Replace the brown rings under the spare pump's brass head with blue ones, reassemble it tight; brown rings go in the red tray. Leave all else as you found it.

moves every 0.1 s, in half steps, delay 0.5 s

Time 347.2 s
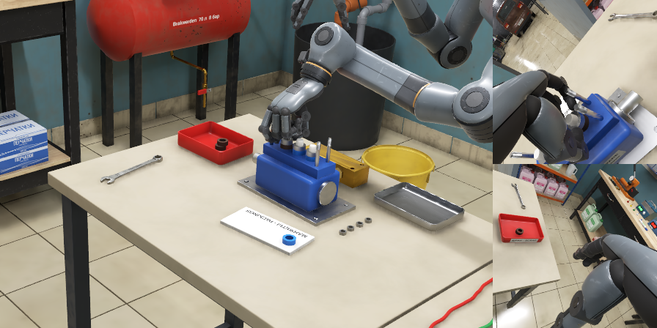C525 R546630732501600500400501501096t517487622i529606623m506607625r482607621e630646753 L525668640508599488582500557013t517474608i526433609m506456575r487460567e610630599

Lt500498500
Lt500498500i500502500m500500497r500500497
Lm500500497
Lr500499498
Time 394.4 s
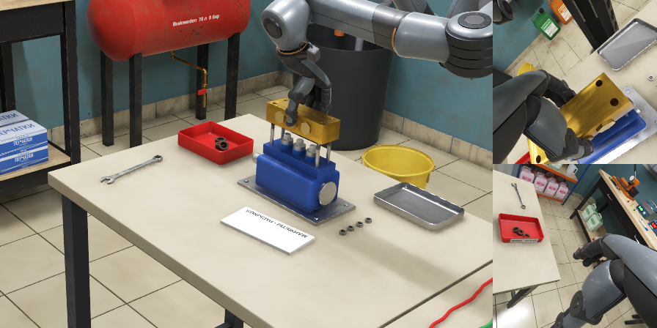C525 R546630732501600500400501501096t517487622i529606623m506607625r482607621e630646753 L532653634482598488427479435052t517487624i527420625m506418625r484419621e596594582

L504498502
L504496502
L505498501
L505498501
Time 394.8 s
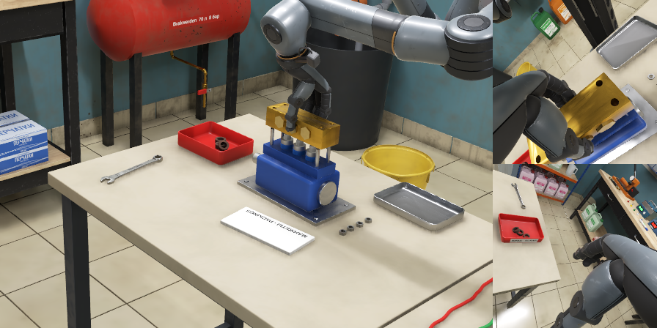C525 R546630732501600500400501501096t517487622i529606623m506607625r482607621e630646753 L532655634482598488427479435052t517487624i527420625m506419625r484419621e596595582

L504498502
L504498502
L505498504
L504498502
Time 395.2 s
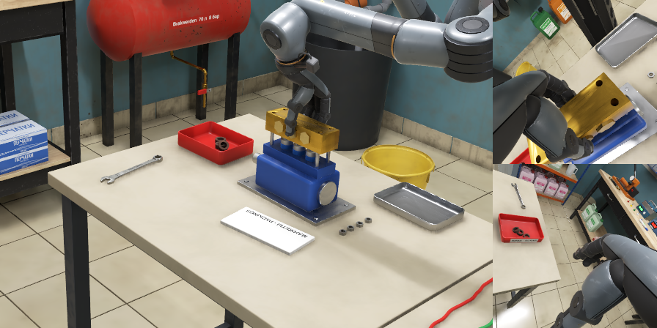C525 R546630732501600500400501501096t517487622i529606623m506607625r482607621e630646753 L532658634482598488427479435052t517487624i527420625m506418625r484419621e596596582

L505498501
L505500501
L505498504
L505498504
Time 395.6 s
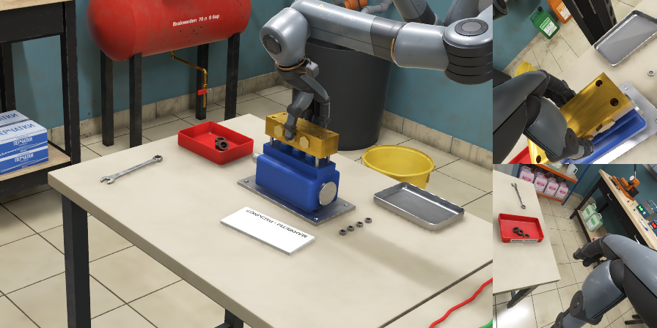C525 R546630732501600500400501501096t517487622i529606623m506607625r482607621e630646753 L532660634482598488427479435052t517487624i527420625m506419625r484419621e596597583

L505498504
L505498501
L504498502
L505498504
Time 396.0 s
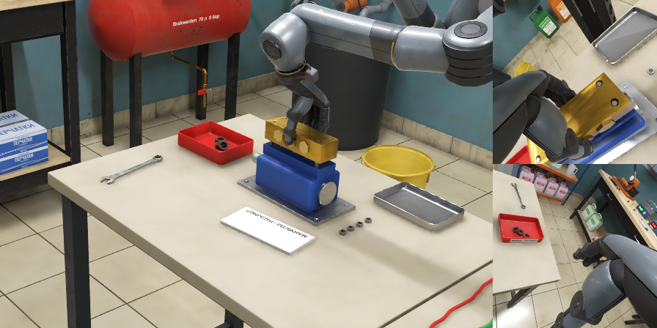C525 R546630732501600500400501501096t517487622i529606623m506607625r482607621e630646753 L532663634482598488427479435052t517488624i527420625m506419625r484419621e596598583

L504500502
L505504501
L504488502
hold
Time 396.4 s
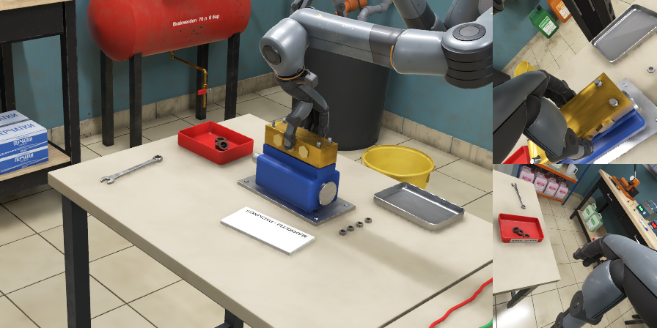C525 R546631732501600500400501501096t517487622i529606623m506607625r482607621e630646753 L532665634482598489427479435052t517488624i527420625m506419625r484419621e596599584

hold
Lt502466492
hold
hold
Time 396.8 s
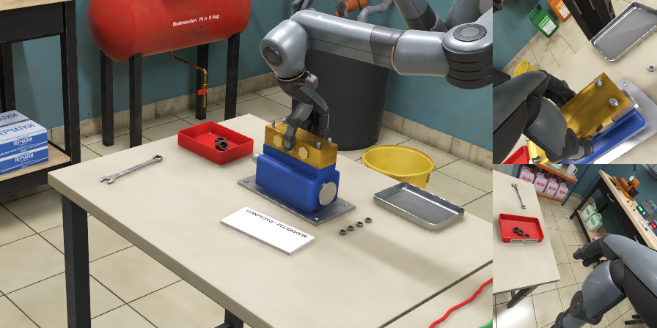C525 R546630732501600500400501501096t517487622i529606623m506607625r482607621e630646753 L532666634481598489427479435051t517488624i526421625m506419625r484419620e596600584

L503498501t502469494i499517497m500510498
Lt500486498i499508499m500505499r500502500
Lt500501500i500499500m500499500r500499500
L504498502t500501500
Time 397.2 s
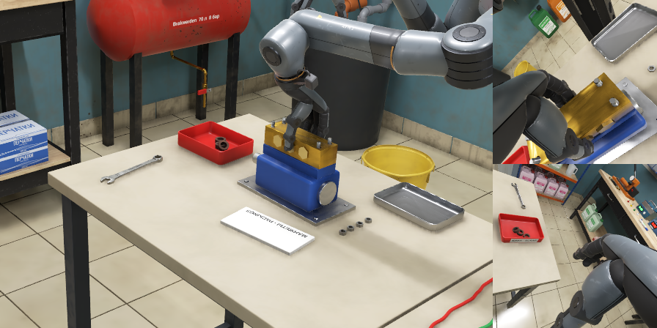C525 R546630732501600500400501501096t517487622i529606623m506607625r482607621e630646753 L532666634482598489427479435051t517488624i526421625m506419625r484419620e596600584

Lt500501500i500498500m500498500r500498500
Lt500501500i500498500m500498500r500497500
Lt500502500i500496500m500496500r500496500
Lt500507500i501491500m500491500r499491500
Lt500507500m500493500r499493500
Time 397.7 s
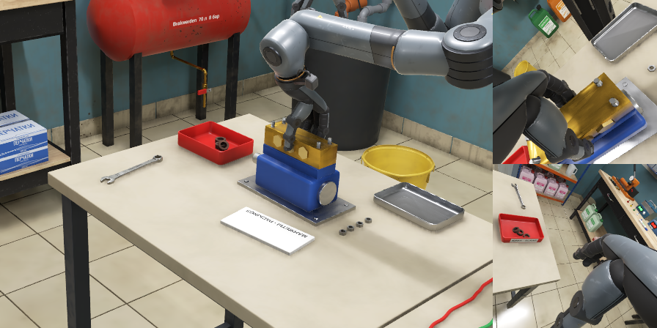C525 R546630732501600500400501501096t517487622i529606623m506607625r482607621e630646753 L532666634482598489427479435052t517489624i526421625m506419625r484419620e596600584

Lt500504500m500496500r500496500
Lt499500500i500499500
L502488499
L502472499
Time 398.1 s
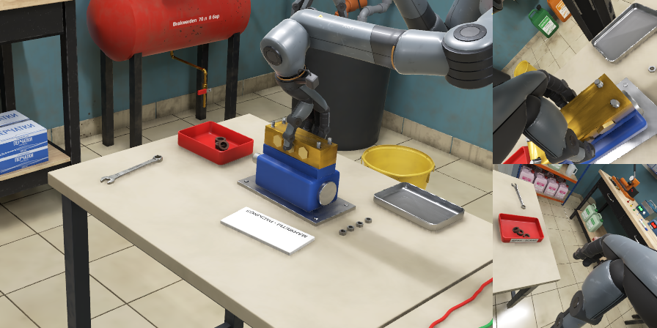C525 R546630732501600500400501501096t517487622i529606623m506607625r482607621e630646753 L532665634482598489427479435059t517493624i527418625m506416625r484416620e596600584

L500454500t500499500
L500442500
L500444500
L500456500
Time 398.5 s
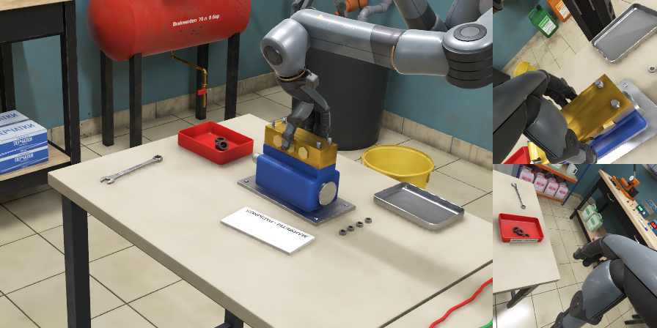C525 R546630732501600500400501501096t517487622i529606623m506607625r482607621e630646753 L532665634482598488427479435072t517498624i528410625m506410625r484410621e596600584

L498472501
L500488500
hold
hold
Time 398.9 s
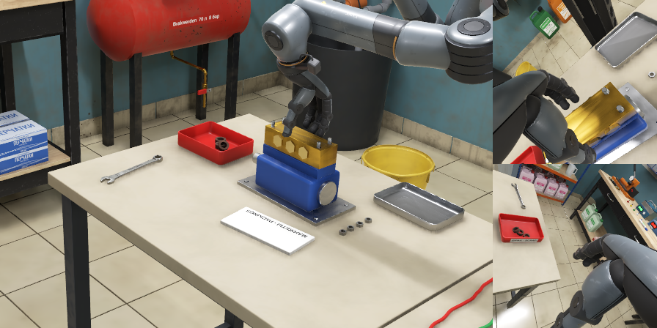C525 R546630732501600500400501501096t517487622i529606623m506607625r482607621e630646753 L533656634481598489427478435071t516497624i527410625m506410625r484410621e596597582

hold
L500500500
L499500498
L496502498
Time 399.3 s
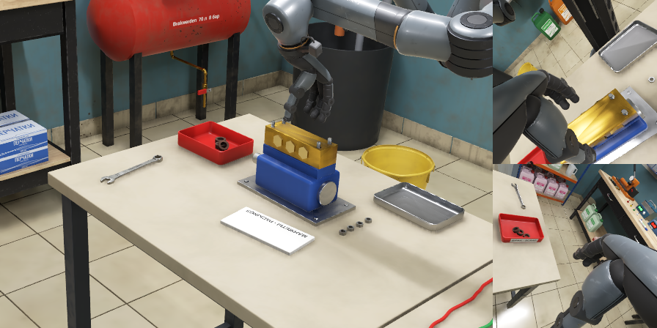C525 R546630732501600500400501501096t517487622i529606623m506607625r482607621e630646753 L533650634482598488427479435070t517497624i527410625m506410625r484410621e596594582

hold
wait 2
Li500499500m500502499
Lt500504500i500495500m500516495r501509499
Lt500510500i501489500m500537479r502528490
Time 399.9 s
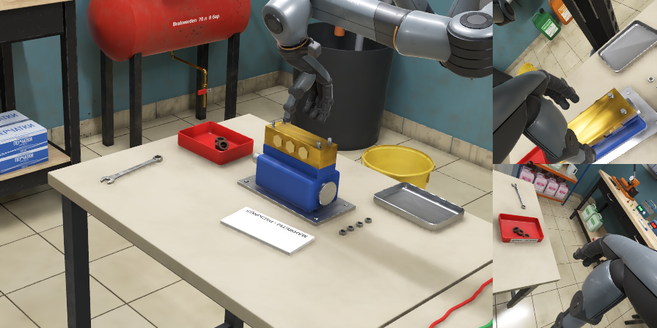C525 R546630732501600500400501501096t517487622i529606623m506607625r482607621e630646753 L532650634482598488427479435070t517497624i527410625m506410625r484410621e596594582

Lt500514498i501488499m500541462r503545469
Lt501512498i501490499m500529458r503540455
Lm500511471r501521458
Lm500501488
Lt500501500m500500496r500500491
Li500502501r500500497
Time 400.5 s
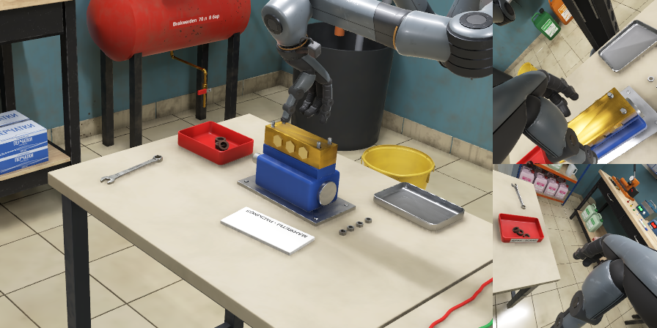C525 R546630732501600500400501501096t517487622i529606623m506607625r482607621e630646753 L532650634482598488427479435068t516504624i528402625m506437612r485429615e596594582

L502492496500494500500t500494502i499511502
L505480490502486499500t500488502i499516500
L512484477503470498500t500487501
L518502461505450497500t499489499i499509493
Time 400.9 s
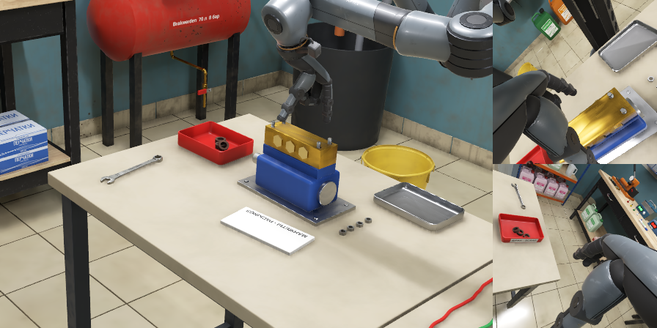C525 R546630732501600500400501501096t517487622i529606623m506607625r482607621e630646753 L532650634482598488427479435071t517513622i529395624m506455576r487460569e596594582

L522516452507438496500t500491494i500510487e558484453
L523520449508436498500t500488486i499511486e565482454
L522518452508438498500t500488485i499510490e568484459
L523518453507436496500t500489489i499510496e564476463
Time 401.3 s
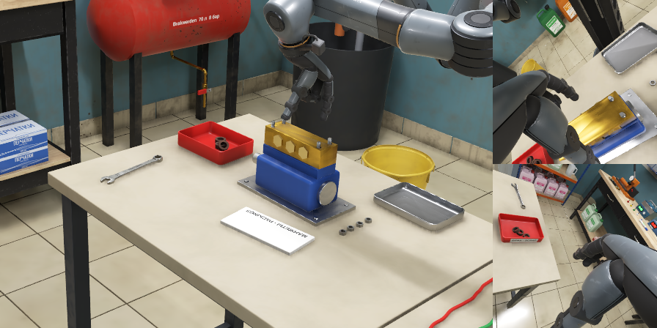C525 R546630732501600500400501501096t517487622i529606623m506607625r482607621e630646753 L533648632483598488433480429056t517505624i528409625m506456575r487460567e597594580

L521520454507436496500t500489495i499510499
L522524452508436498500t500490499i499505500
L524530451508436498500t500491500i499505500
L524538451509438499500t500501500i500502499m500500499
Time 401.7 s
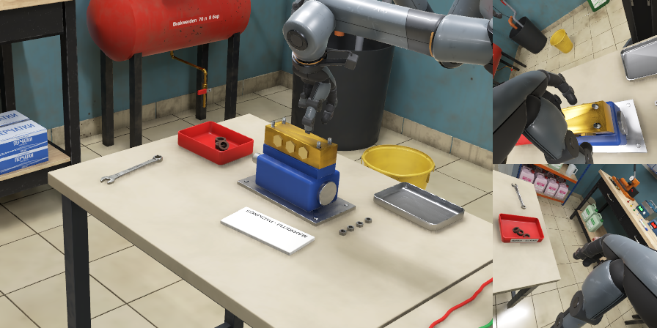C525 R546630732501600500400501501096t517487622i529606623m506607625r482607621e630646753 L538651622491599487470485406034t517490615i527422611m506456575r487460567e609591571

L522554452508438502500t501496498i500508497m500501497r500500498
L522570452507438503500t500501500i500501500m500501500r500499500
L521588454505442501500t500498500r500500501
L518604464504450502500t500499500i500501501m500500501r500500501
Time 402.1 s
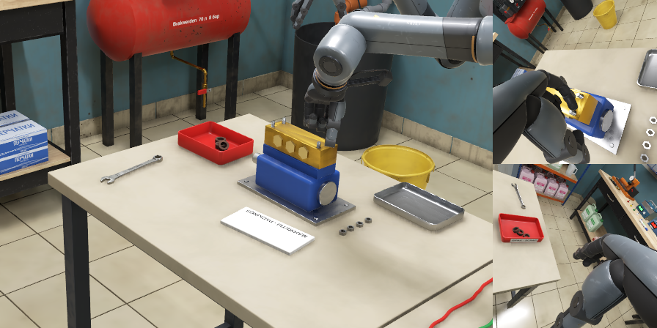C525 R546630732501600500400501501096t517487622i529606623m506607625r482607621e630646753 L543656611499600490518491402017t517477608i526432609m506456575r487460567e623585564

L514604473503462505500t501493498i500507497m500500498r500500498
L511586479502474503500t500499500i500501500m500499500r500500499
L507562489501484502500i500497501r500500501
L502542496m500500501r500500501
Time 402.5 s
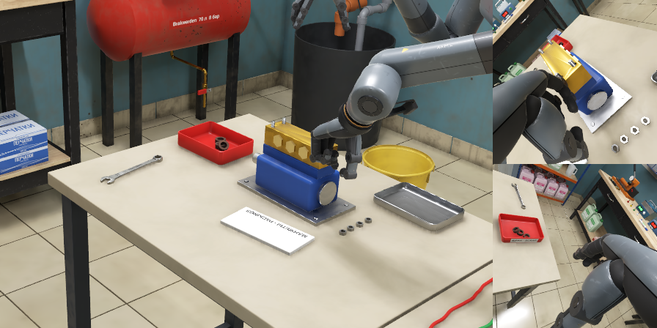C525 R546630732501600500400501501096t517487622i529606623m506607625r482607621e630646753 L548669601502600497560496420011t518474607i525437608m506457574r487459566e634579561

L500522500
L498508501
hold
hold
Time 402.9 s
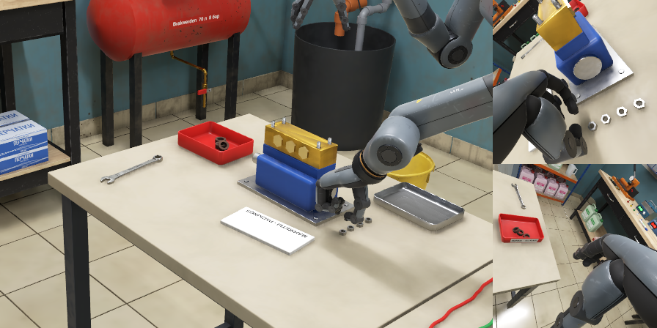C525 R546630732501600500400501501096t517487622i529606623m506607625r482607621e630646753 L551689595501600500579499439007t518471607i525439607m506456574r487460566e638587561

L500500500
L501502502500504500500
L503506505500508500500
L502508508500510500500
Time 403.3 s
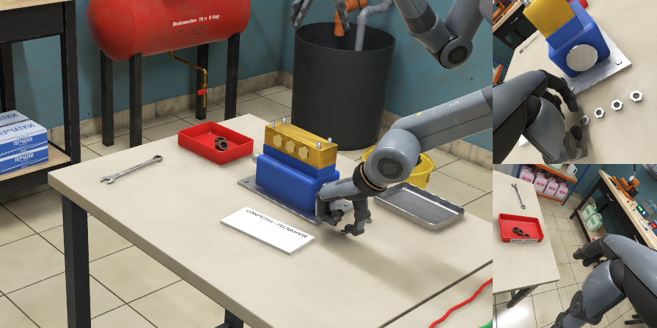C525 R546630732501600500400501501096t517487622i529606623m506607625r482607621e630646753 L551693595501600500580499440010t518473607i526435609m506456575r487459567e638591562

L505510509500512500500e489502502
L503512505
L501510502
hold
hold
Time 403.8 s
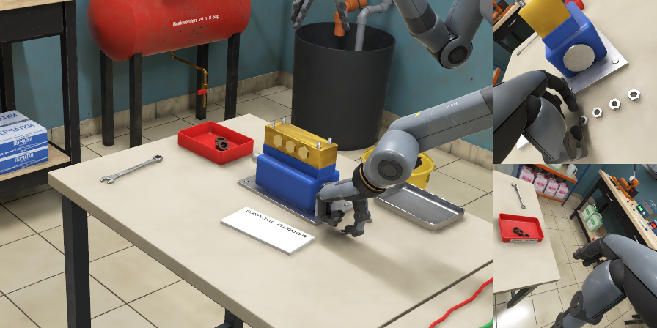C525 R546630732501600500400501501096t517487622i529606623m506607625r482607621e630646753 L551694596500600500577500437010t518473607i526435609m506456575r487459567e637592562

hold
L500502500
L500506500
L500508500
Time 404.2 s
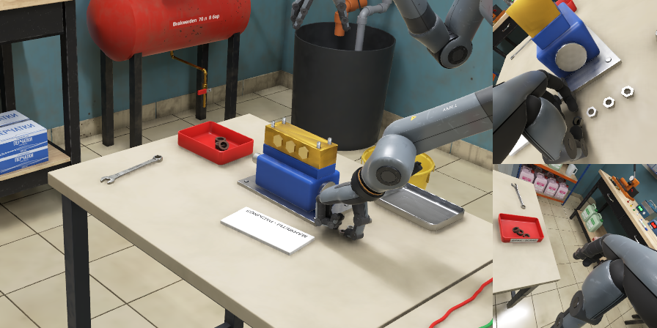C525 R546630732501600500400501501096t517487622i529606623m506607625r482607621e630646753 L551696597500600500575500433010t518473607i526435609m506456575r487459567e636593562

L500500500
Li500499501
hold
hold
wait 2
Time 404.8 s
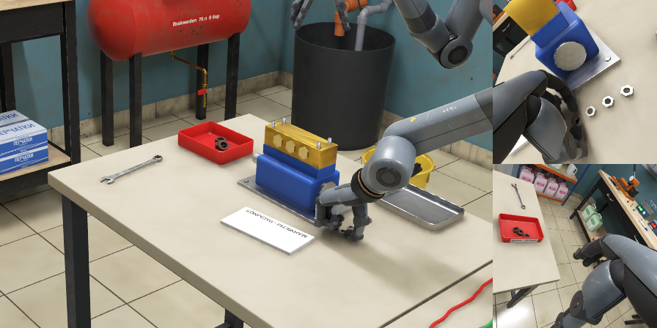C525 R546630732501600500400501501096t517487622i529606623m506607625r482607621e630646753 L551697597500600500575500433010t518473607i526436608m506456575r487459567e636594562

hold
L503500501
L504500500t500497500i500502500
L504500500500502500500t500495500i500505500
hold
Li500505500
Li500505500
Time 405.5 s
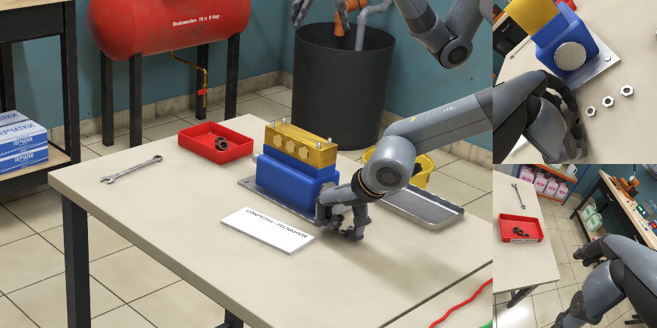C525 R546630732501600500400501501096t517487622i529606623m506607625r482607621e630646753 L551696597500600500575500433011t518473607i526435609m506456575r487459567e636593562

Lt500499500i500505500
Lt500502500i500501500
Lt500500499i500501499
Lt501497498i500502498m500500497r500500497
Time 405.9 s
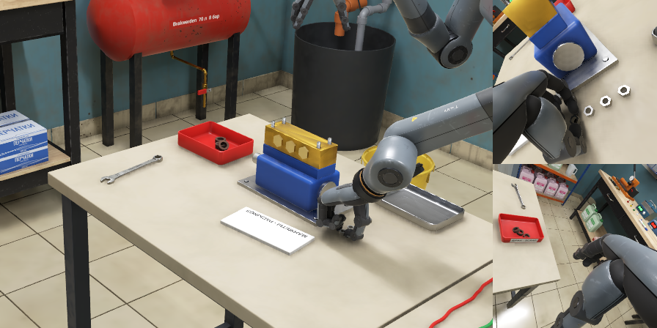C525 R546630732501600500400501501096t517487622i529606623m506607625r482607621e630646753 L552696597500600500574500433004t518469607i525440609m506456575r487459567e636593562

hold
Lt501495499i500504499m500500497r500500497
L498496501m500500497r500500497
L498492501t500496499m500500497r500500497
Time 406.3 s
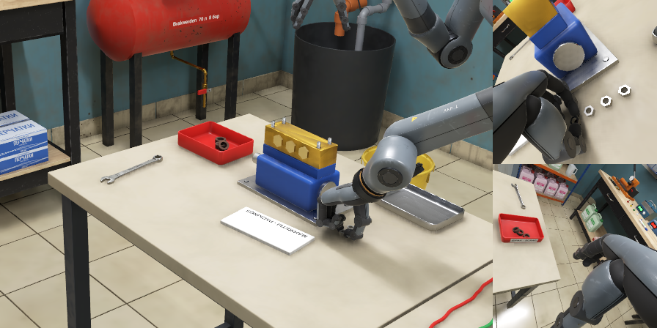C525 R546630732501600500400501501096t517487622i529606623m506607625r482607621e630646753 L552696597500600500574500433003t517469607i525443609m506456575r487459567e636593562

L500488500t500496499i500505498m500500497r500500497
L502484499t500495499m500500497r500500497
L500482500m500500497
L500482500i500505497m500500497r500499497
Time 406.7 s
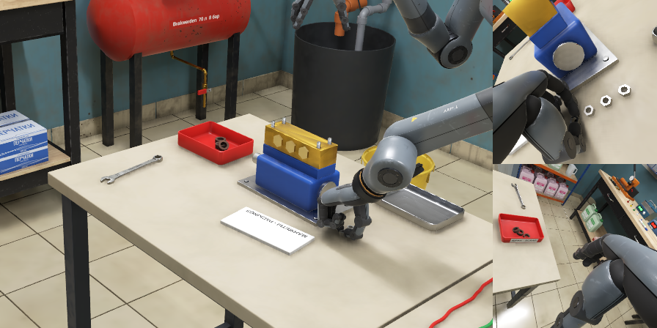C525 R546630732501600500400501501096t517487622i529606623m506607625r482607621e630646753 L552696596500600500574500433001t518468607i525443609m506456572r487459563e636593562

L500488500
L500496500t501495498m500499498
Lm500499498r500499499
hold
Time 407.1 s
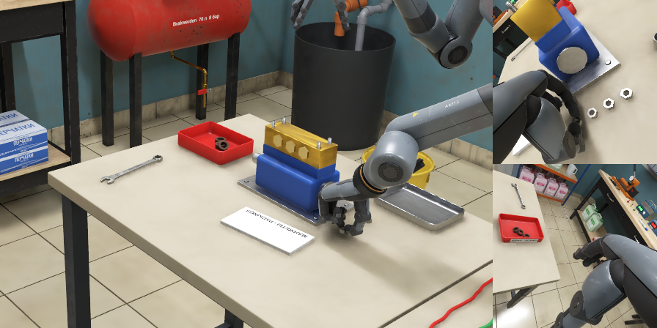C525 R546630732501600500400501501096t517487622i529606623m506607625r482607621e630646753 L552694596500600500574500433001t517467607i525444609m506456568r487459560e636591562

L500494500
L498472504500498500500
L495444508500496500500
L488414514500490500500
